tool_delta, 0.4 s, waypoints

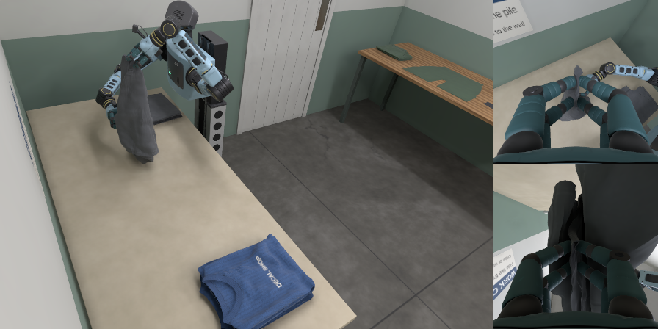R -456 942 1333, 63 18 -75, 77 0 64, 1, tips 18 -10 127, 19 7 127, -19 8 127, -19 -8 127. L -389 617 1318, -72 70 0, -5 -5 100, 0, tips 19 9 128, 19 -6 127, -19 -8 128, -19 7 128. Base. Camera 1148, 7 64 77, 99 -12 0

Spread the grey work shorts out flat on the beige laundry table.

R500500500500500500499t500522488i500469479m500467477r500532478 L501501500500500500500t500475484i500533474m500535473r500464471 B500500500
